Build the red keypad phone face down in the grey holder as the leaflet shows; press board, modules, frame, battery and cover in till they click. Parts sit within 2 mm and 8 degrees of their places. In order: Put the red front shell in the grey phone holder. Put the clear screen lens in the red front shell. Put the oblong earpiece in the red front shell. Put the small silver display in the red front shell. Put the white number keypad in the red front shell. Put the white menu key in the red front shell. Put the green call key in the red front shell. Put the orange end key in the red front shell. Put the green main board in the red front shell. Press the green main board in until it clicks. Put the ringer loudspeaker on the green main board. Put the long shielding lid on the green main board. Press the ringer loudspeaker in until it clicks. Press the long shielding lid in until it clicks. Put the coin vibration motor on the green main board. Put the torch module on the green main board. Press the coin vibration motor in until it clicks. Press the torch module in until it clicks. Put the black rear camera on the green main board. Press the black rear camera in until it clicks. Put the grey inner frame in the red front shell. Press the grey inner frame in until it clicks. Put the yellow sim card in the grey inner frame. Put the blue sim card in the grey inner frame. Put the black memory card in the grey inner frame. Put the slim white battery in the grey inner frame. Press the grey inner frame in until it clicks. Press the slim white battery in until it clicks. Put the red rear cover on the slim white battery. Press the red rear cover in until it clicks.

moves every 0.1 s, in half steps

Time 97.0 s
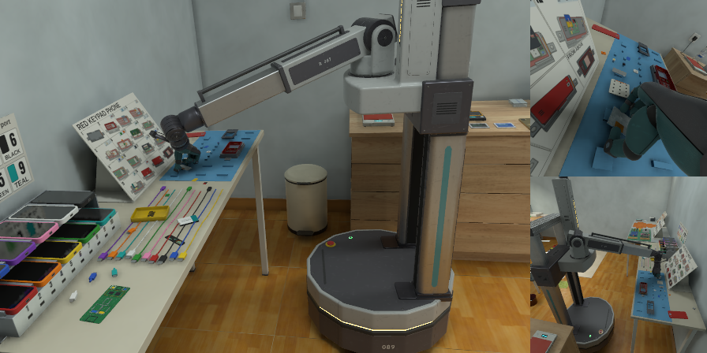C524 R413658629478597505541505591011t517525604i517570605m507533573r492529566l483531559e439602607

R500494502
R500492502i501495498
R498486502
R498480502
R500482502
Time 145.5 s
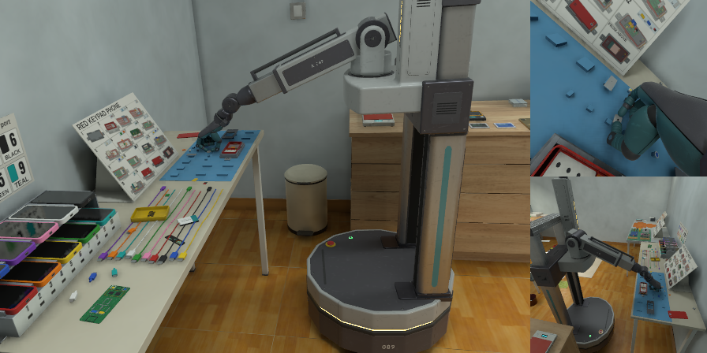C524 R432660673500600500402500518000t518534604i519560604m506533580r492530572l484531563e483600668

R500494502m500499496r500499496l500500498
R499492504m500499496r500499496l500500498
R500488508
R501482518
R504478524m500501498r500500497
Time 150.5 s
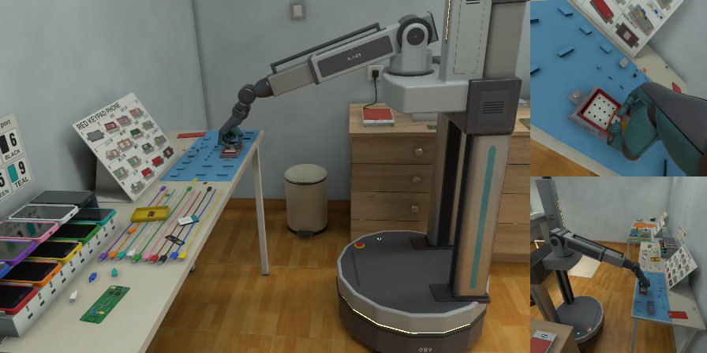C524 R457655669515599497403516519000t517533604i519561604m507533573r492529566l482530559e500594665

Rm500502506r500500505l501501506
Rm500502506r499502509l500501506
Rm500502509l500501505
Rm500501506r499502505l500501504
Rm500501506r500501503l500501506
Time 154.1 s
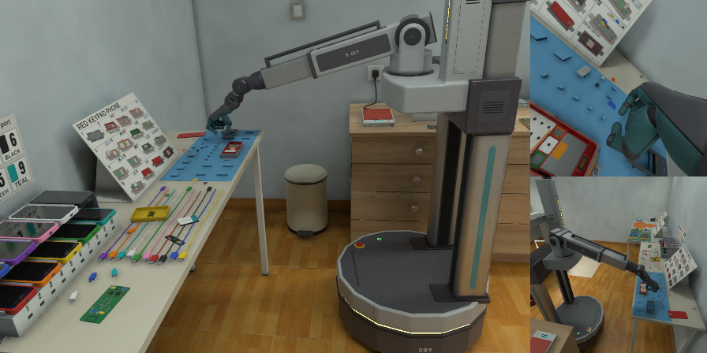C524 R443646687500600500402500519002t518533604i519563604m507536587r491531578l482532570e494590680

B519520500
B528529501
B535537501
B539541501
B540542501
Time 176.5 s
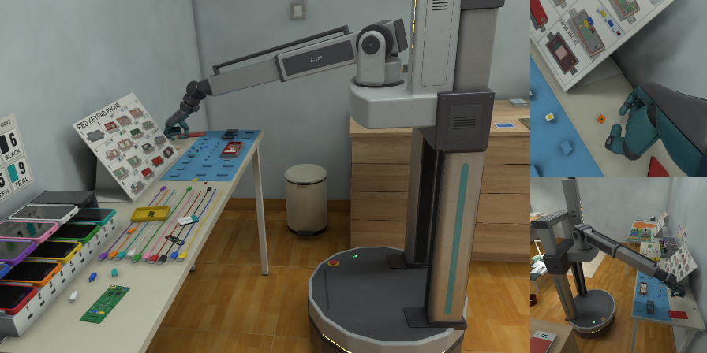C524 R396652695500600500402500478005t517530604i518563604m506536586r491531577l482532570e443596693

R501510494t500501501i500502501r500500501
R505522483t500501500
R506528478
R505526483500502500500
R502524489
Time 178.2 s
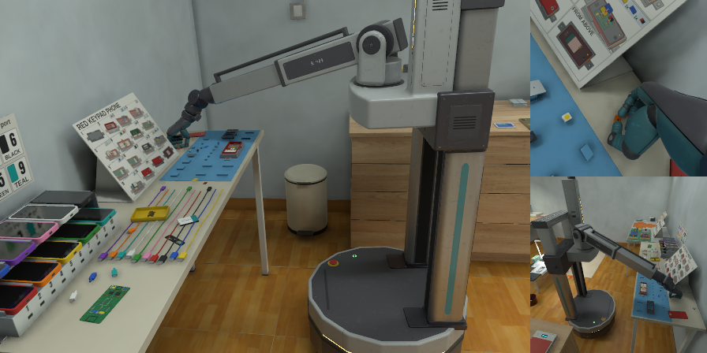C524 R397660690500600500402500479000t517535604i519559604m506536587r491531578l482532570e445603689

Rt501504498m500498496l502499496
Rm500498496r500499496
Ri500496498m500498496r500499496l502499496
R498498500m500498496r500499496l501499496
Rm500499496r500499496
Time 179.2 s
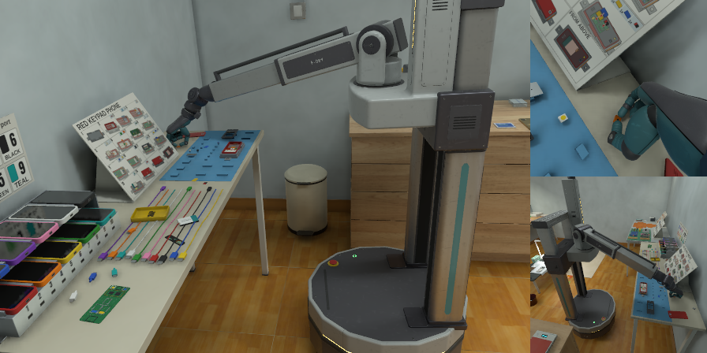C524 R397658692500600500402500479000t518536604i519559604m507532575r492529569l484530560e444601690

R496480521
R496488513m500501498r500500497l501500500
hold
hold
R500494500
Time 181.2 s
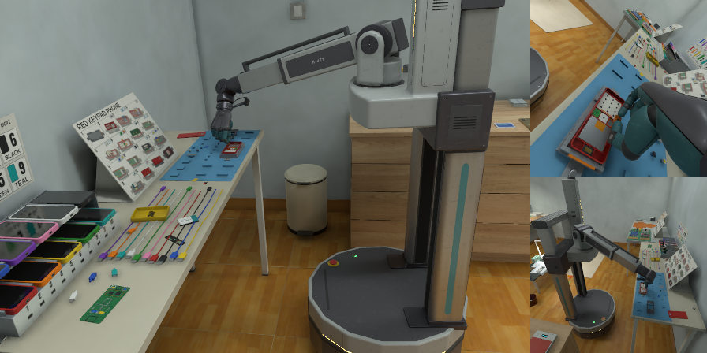C524 R452652669500600501481501402000t518536604i519559604m507533573r492529567l483531559e473595685

hold
hold
hold
R500508500
R500516498498500500500
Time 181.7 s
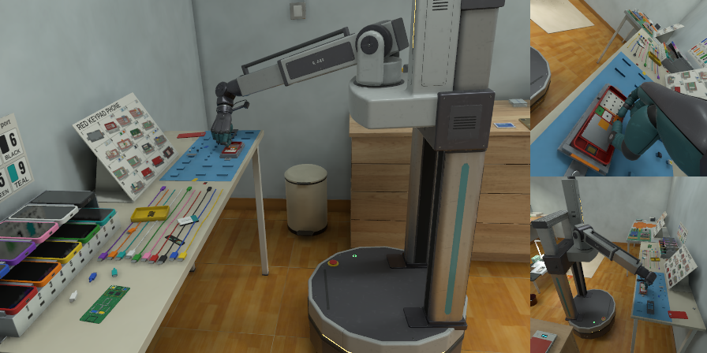C524 R452654669500600500482500402000t518536604i519559604m507533573r492529567l483531559e473596685

R498512498
Rt500502498i501497498
Rt500501499i500499499r500500499l500500501
R500500500t500499500i500501500r500500499l501500500
Rr499500500l501500500
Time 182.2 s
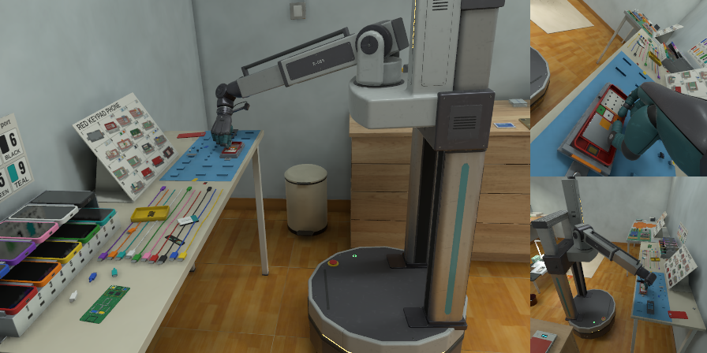C524 R452655669500600500482500402000t518535604i519559604m507533573r492529567l483531558e473598685

Rt500498500i500501500r499500500l501500500
Ri500502501m500500504r500500503l500500502
Rm500500506l499501508
Rm500501505r500501503
Rm500500507r500501503l500501505
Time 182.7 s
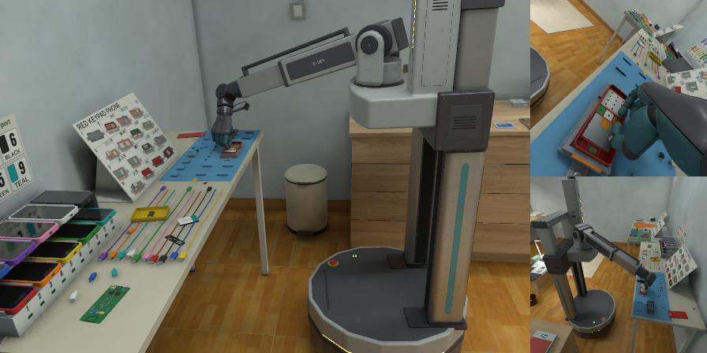C524 R452655669500600500482500402000t518534604i519561605m507533578r492529571l482531565e473598685

Rm500501506r499501503l500501502
Rm500501506r499501503l500501502
R498496500r499501503l500501502
R494478501m500501503r500501503l500501502
R489460504m500501502r500501503l500501502
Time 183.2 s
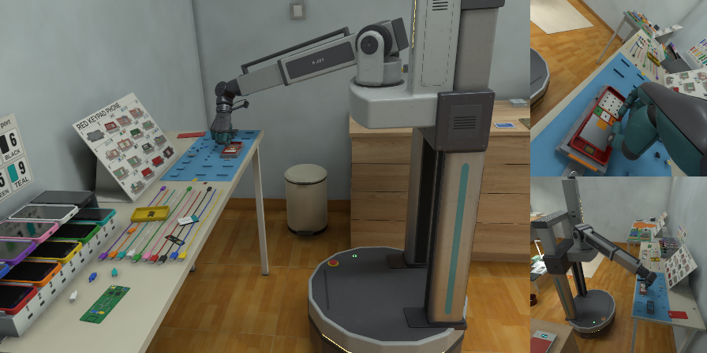C524 R451652669500600500482500402000t518534604i519561605m507535585r491531576l482532567e473596685

R479464508m499502502
R471476510l500500503
R481490506
hold
R498500500
hold
R495500497
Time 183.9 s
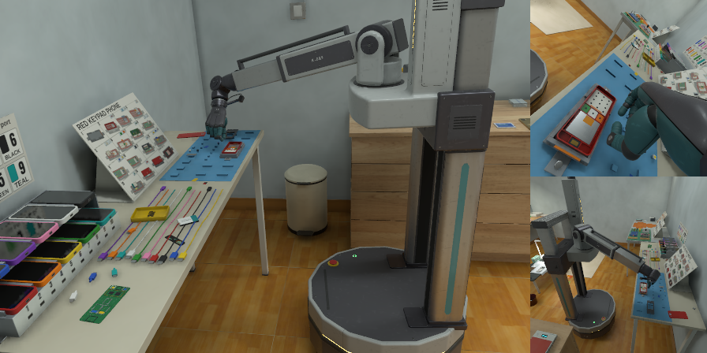C524 R447648671500600500482500402000t518534604i519562605m506536587r491532578l481532570e468591687

R480498481
R464496462
R451494446502500502500
R446492441
R454494452
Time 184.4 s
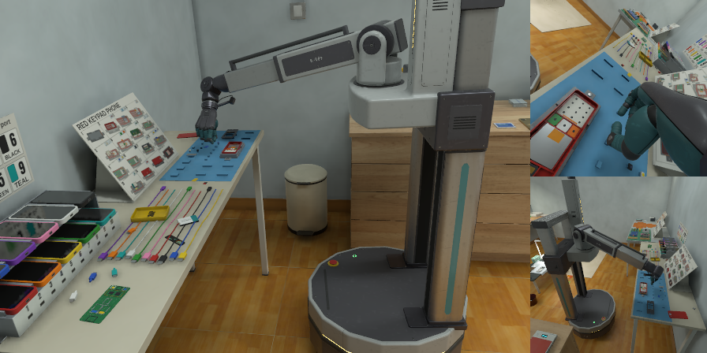C524 R437646660500600501482501402000t518534604i519562605m506536587r491532578l481532570e460590677

R469496467
R485498485
hold
hold
hold
hold
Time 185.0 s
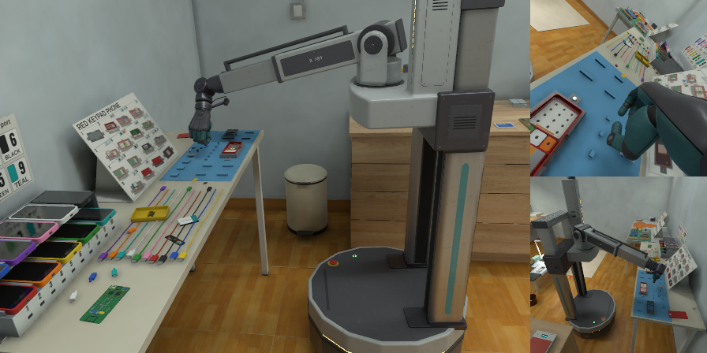C524 R433646656499600501482501402000t518534604i519562605m506536587r491532578l481532570e456590673

B501501500
B504506500
B509515500
B514526500
B520535500
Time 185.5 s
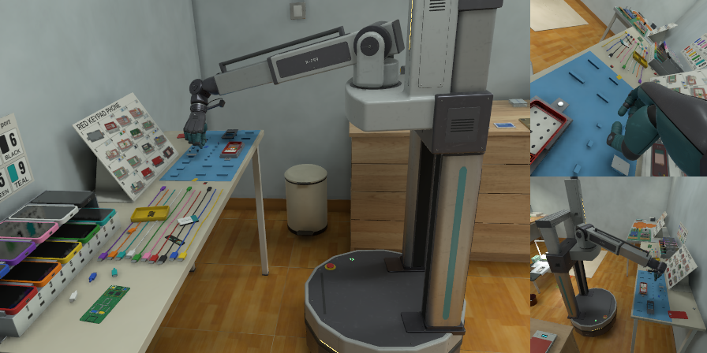C524 R428646648499600500482500402000t518534604i519562605m506536587r491532578l481532570e452590667

B525543499
B528549499
B531553500
B532555500
B531555500
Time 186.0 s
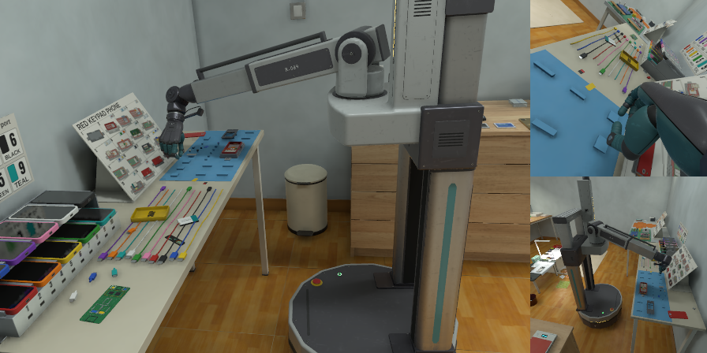C524 R409646621499600501482501402000t518534604i519562605m506536587r491532578l481532570e435590642

B529552500
B526545499
B522538499
B517530500
B511520500
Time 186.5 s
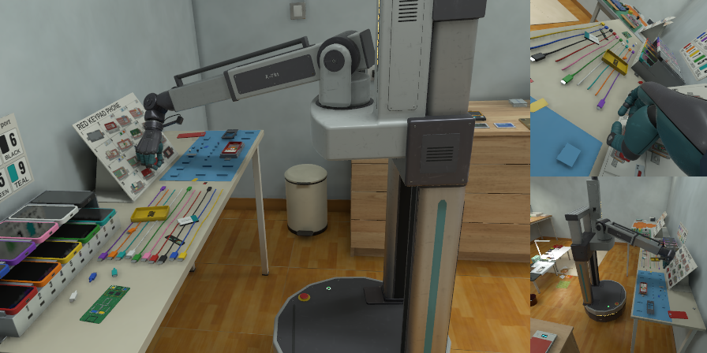C524 R396646600500600501482501402000t518534604i519562605m506536587r491532578l481532570e420590620

B505509500
hold
hold
hold
hold
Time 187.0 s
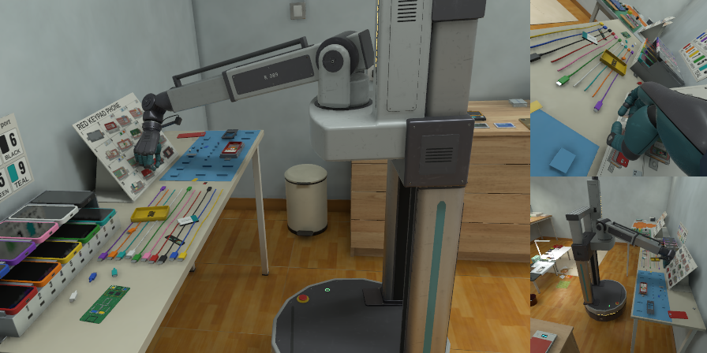C524 R395646600499600501482501402000t518534604i519562605m506536587r491532578l481532570e419590617

hold
hold
R505494473502508502500
R511488443505516503500
R519488417509524504500
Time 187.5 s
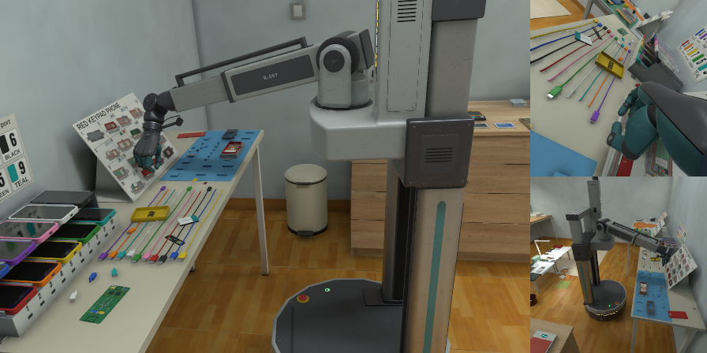C524 R397644592498600504473503404000t518534604i519562605m506536587r491532578l481532570e423588611

R522494400511530504500
R523498394511530504500
R523500394509530506500
R523500394509530504500
R521498394511530504500
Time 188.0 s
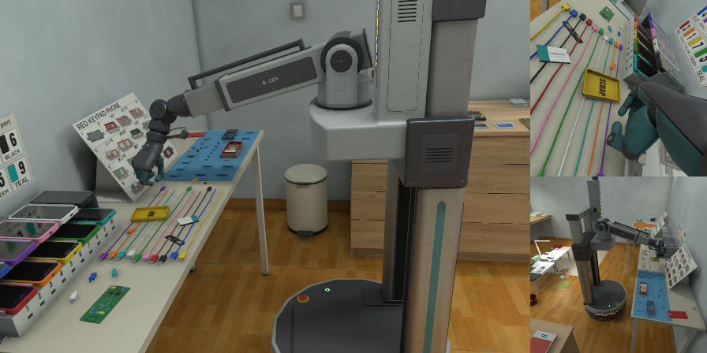C524 R403644563498599515447512416000t518534604i519562605m506536587r491532578l481532570e438584580

R521498394511530504500
R522500392511530502500
R520500392510530500500
R521500394510530500500
R521500396510530500500
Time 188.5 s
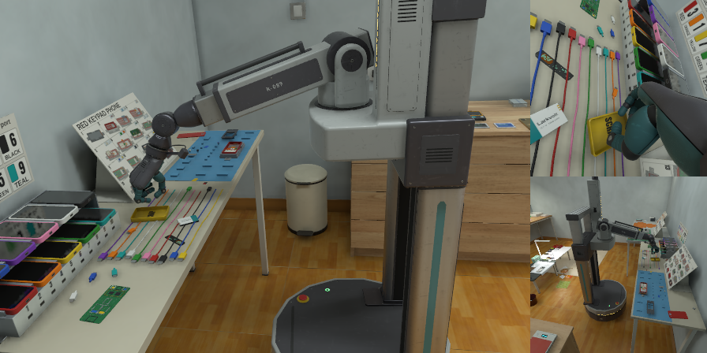C524 R410644534503596527425520437000t518534604i519562605m506536587r491532578l481532570e449582547

R521498394510530498500
R519498395510528498500
R519500395509528496500
R519500395509530496500
R519500397507530497500
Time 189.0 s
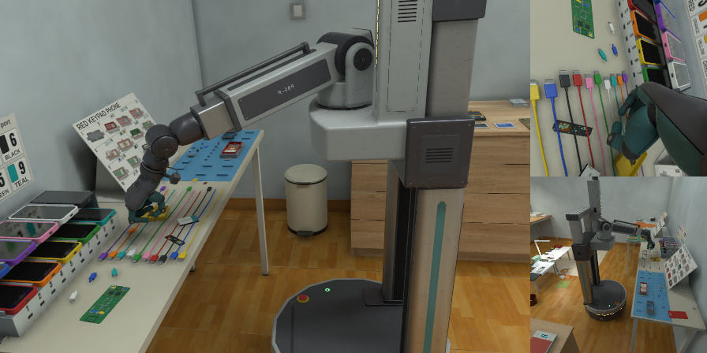C524 R416643505514593534411527462000t518534604i519562605m506536587r491532578l481532570e453582515

R519500397507530495500
R517500397509530492500
R517500395509528492500
R519500395507528493500
R519500397507528493500
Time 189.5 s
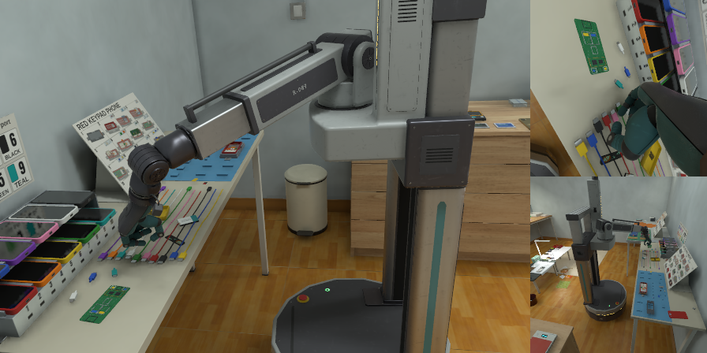C524 R422643476529589536407535491000t518534604i519562605m506536587r491532578l481532570e452582482

R517500399506528491500
R517500399506528491500
R517500405504526491500
R512500426502520491500
R509500449503514493500
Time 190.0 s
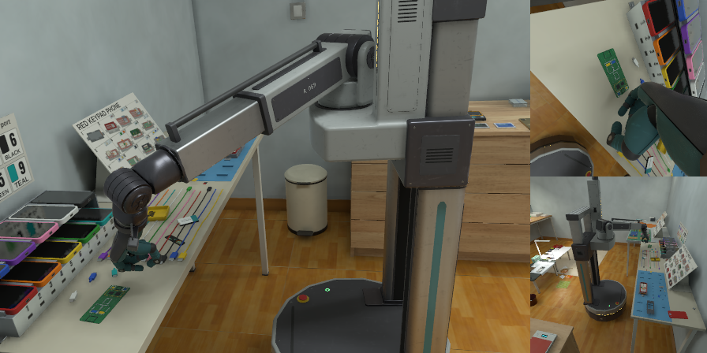C524 R428643451544584533410541514000t518534604i519562605m506536587r491532578l481532570e448583454

R505500475501508496500
hold
hold
hold
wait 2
Rt503502501i499503501m500501501
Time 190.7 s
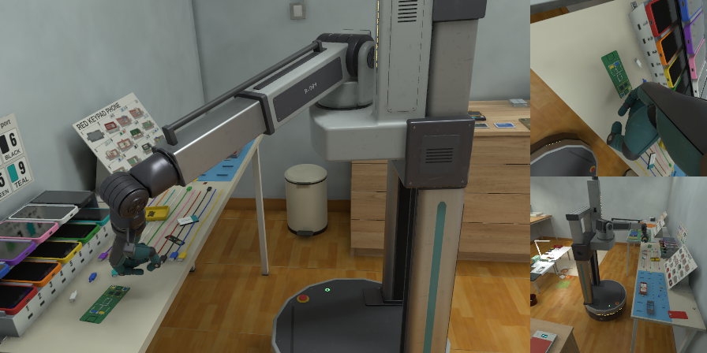C524 R428643449545583532411542516000t518534604i519562605m506536587r491532578l481532570e447583450

Rt524514502i498520508m499510516r500501503l500500502
Rt541530496i501552506m498547536r497523531l497508517
Rt543545483i505566493m498586527r493570538l487537532
Rt523551472i505554483m503595500r492596518l481568522
Rt499545471i508531481m499566482r495583490l482575498
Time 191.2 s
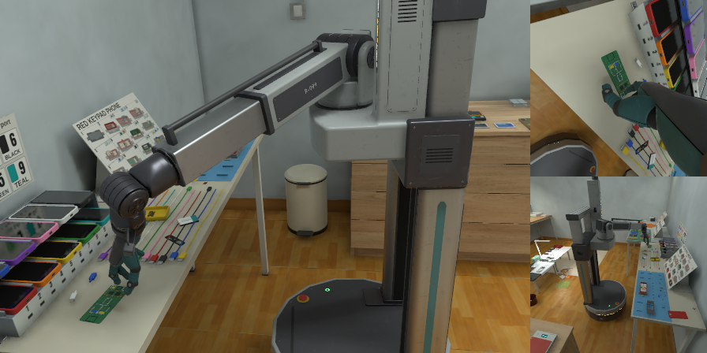C524 R428643449545583532411542516031t568583588i522631601m506627616r484609616l467580603e447583450

Rt488529480i505511490m500534478l487551484
R498498502t491514490i504506494m498513488r500516488l497523486
Rt495505497m499507492r500507493l500507493
R495506493504498499500t498501500r499505495l500505494
R488520478510496498500t498500501m500502498r499504495l500502497
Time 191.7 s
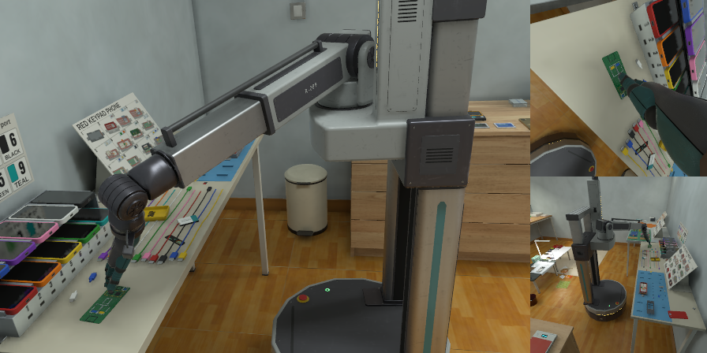C524 R428644448545582534411542516025t556604573i527640592m504649597r483639595l460619583e446584449

R484528468514494497500t500499501i500500499l500502497
R486528468516494497500t500500501i500501499
R490524480512496498500i499500500
R494516491
R498510498500498500500i500499501
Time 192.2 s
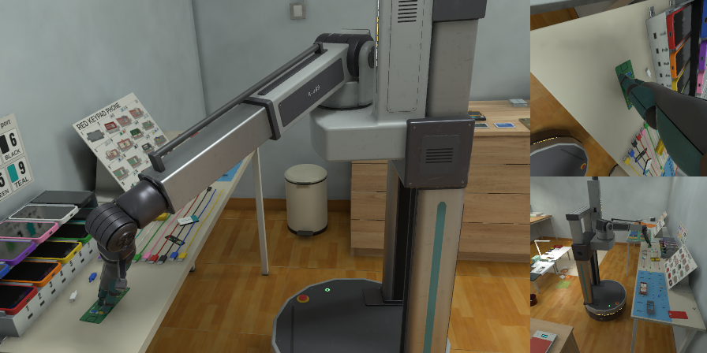C524 R425650442545578544411542517026t556604574i526640592m504650597r482641593l461620581e442592437

R498510502
R511508502500496500500
R535504503500490500500
R552502506500484500500
R556500508500482500500
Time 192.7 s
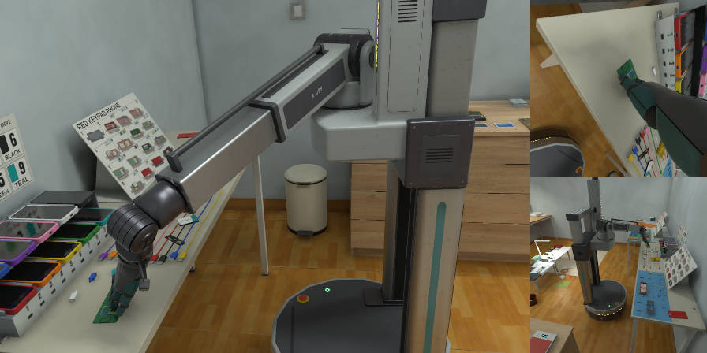C524 R433652443540578548409541509026t556604574i526641592m504650597r482641593l461620581e451593438

R558500503500484498500
R557500499500488498500i501499501
R557500497500494498500
R556500495500498498500
R552500494500498498500i502499502
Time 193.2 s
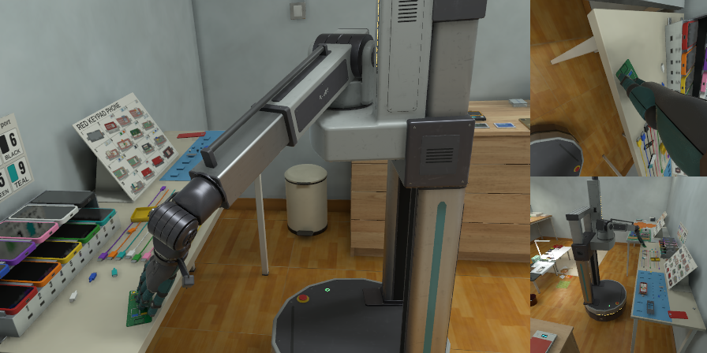C524 R449652442536578551409541502026t556604574i526641591m504650597r482641593l461620581e467593440

R546500495
R534500498
R514498499i502500500
Ri501499501
R498498502i501499501
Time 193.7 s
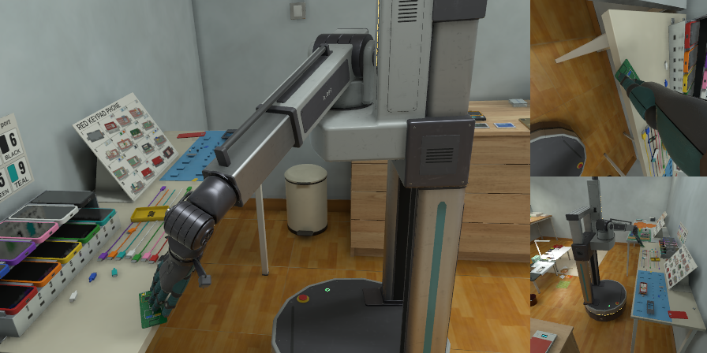C524 R455652441536578551409542501026t556604574i527641592m504650597r482641593l461620581e474592439

R498496502
hold
R498496502i500499501
R498496502i499500500
R499490506
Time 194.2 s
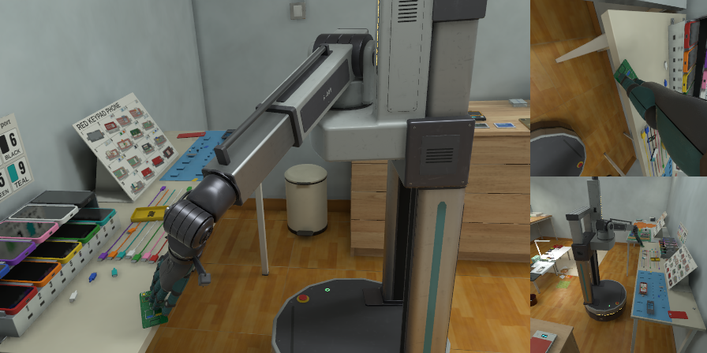C524 R455651441537578551409542501026t556604574i527639593m504650597r482641593l461620581e474592440

R498478513
R498472533
R499474561
R499480569
R499486557
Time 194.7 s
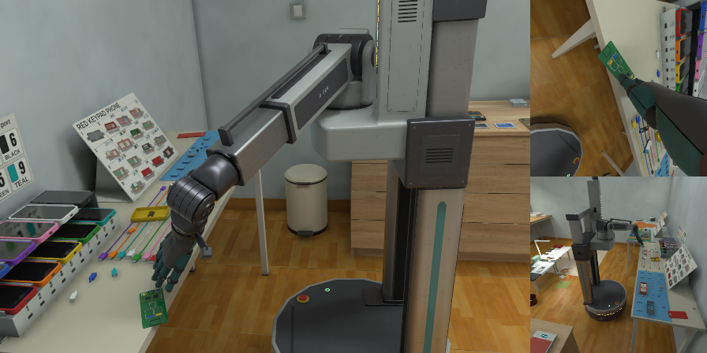C524 R455644454537578550409542501026t556604574i527640593m504650597r482641593l461620581e475586450

R499492537
hold
hold
hold
hold
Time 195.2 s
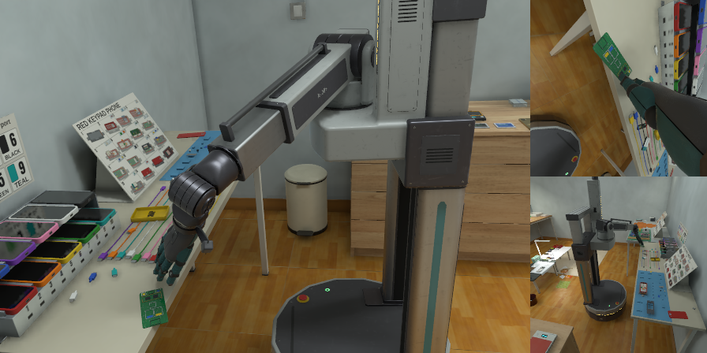C524 R455644457537578551409542501026t556604574i527640593m504650597r482641593l461620581e475585454

R496506478496502499500
R493514452490504500500
R492520436488506500500
R493524430486506501500
R492520438486506501500
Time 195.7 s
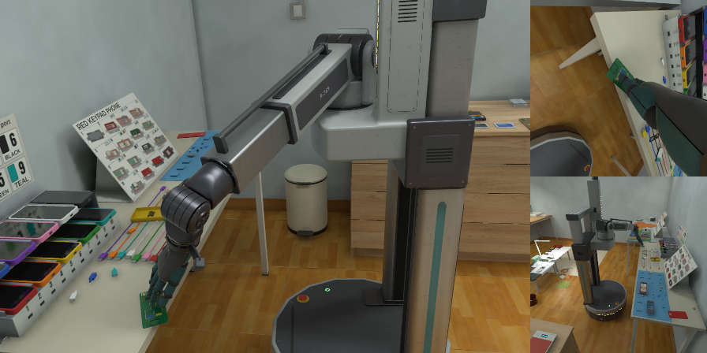C524 R454649441539582542409542501026t556604574i527640593m504650597r482641593l461620581e472588445

R494514456490504500500
R496512476494502499500
R499512492
R498510500
R498508500498502500500
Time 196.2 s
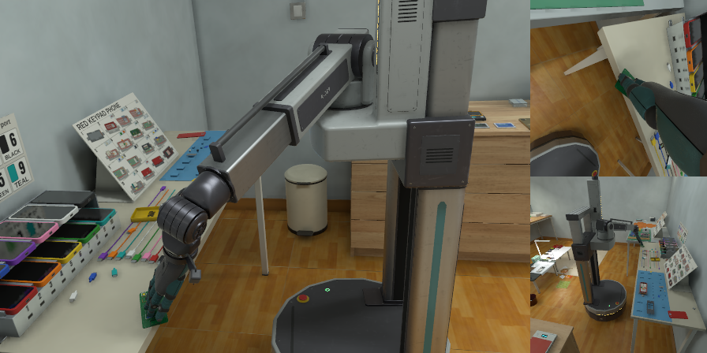C524 R453652436540584538409542501026t556604574i527640593m504650597r482641593l461620581e471591441

R491506496498510500500m500499501
R482504491500518500500
R475502488500526498500i501500499m501500500
R473502487500530498500
R471502487500530498500i501501499
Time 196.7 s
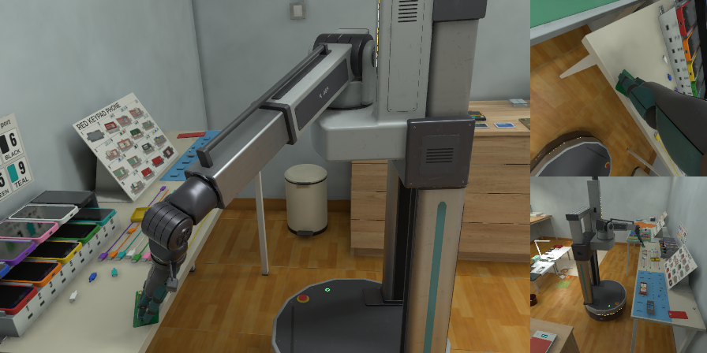C524 R449653432545585529411541520026t556604574i526640592m504651596r482641593l461620581e465591437

R469500488499530496500i501499501m501500500
R467500488499530496500i501499501
R469502488500528498500i501500500
R474502491500522498500i501500501m501499501
R479502496500516498500
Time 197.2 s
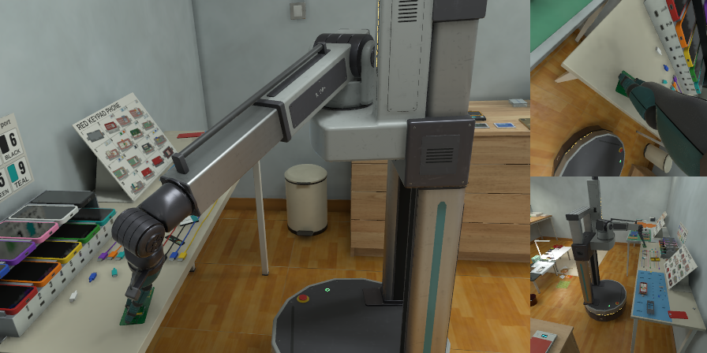C524 R442653428551584517418541540026t556604574i526639593m505651595r482641593l461620581e455592432

R487502498i502501499m501498502
Rm501497503
Ri502502497
R498500502i502502497
Rm500497503
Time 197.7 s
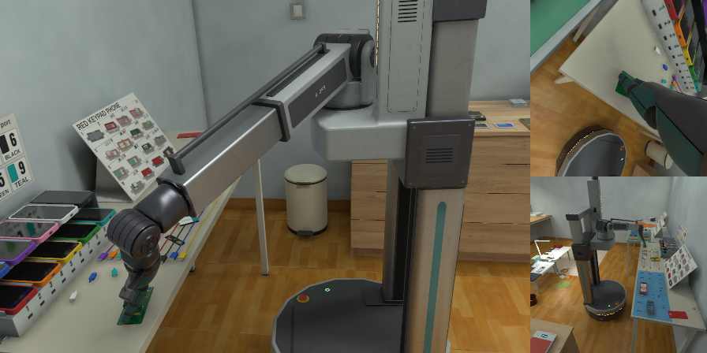C524 R441653428551585516419541542026t556604574i527640592m505650596r482641593l461620581e453592432

hold
Ri502501499
R498498502m500496505
hold
R498496502
R501486506m501497504
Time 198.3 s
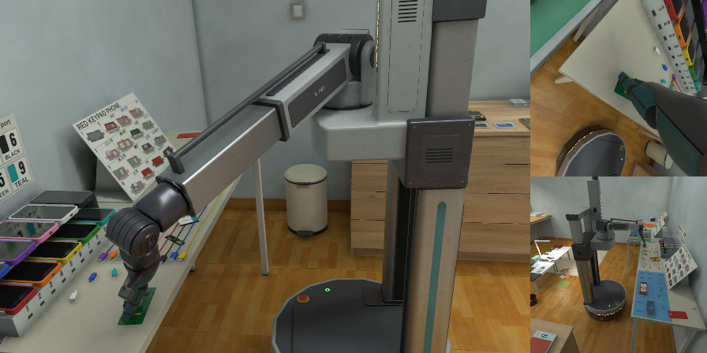C524 R441652428551584516419541542025t556604574i528641591m504647600r482641593l461620581e453591432

R505476513500502498500i499499500
R517472537i499499501m500502498
R530474561m499504496
R530478561i499500501
R521484547
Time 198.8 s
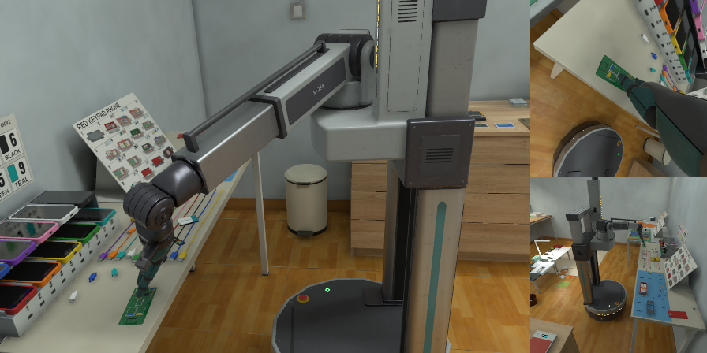C524 R447645440552584515420542542026t555604574i527640592m504650597r482641593l461620581e458585442

R511492526
Rm500501499
Ri500501499
Ri500500499
R498502500500498500500i500499500
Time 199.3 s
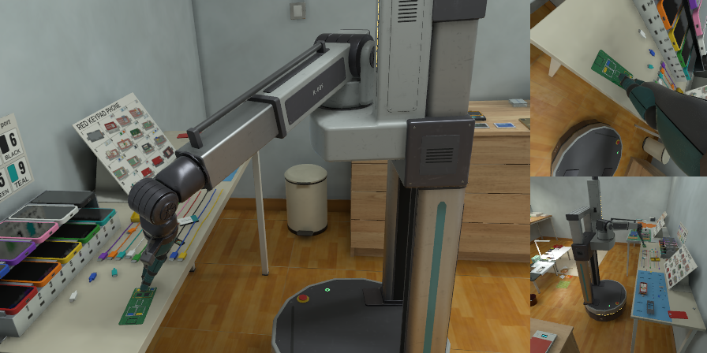C524 R448645442552584515420542542026t555604574i527640592m504650596r482641593l461620581e460584445

R491512485502494498500i500499500
R484524470504490497500
R481526467506488497500i500500501
R484524470504490497500
R490518481502494498500i500501500
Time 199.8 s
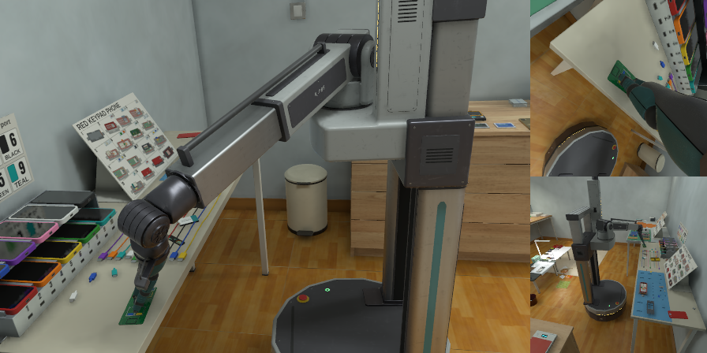C524 R444651434553582523417543537026t556604574i527640593m504650596r482641593l461620581e456590437

R497512494
R500510500
R500510502i500500499m500500499
R507508497500504500500i501500500m501500500
R517506493500510498500
